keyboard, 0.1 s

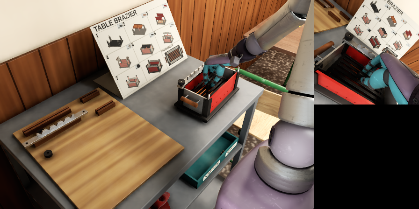R 199 651 887, -12 99 -1, -81 -10 58, 7, tips 15 34 126, 21 57 127, 3 55 126, -10 40 66, -21 39 60. Base. Camera 738, 0 65 76, 100 0 0

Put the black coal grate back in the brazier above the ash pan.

> f1 x7 thumb 1 -8 2 index 0 3 1 middle -1 5 3
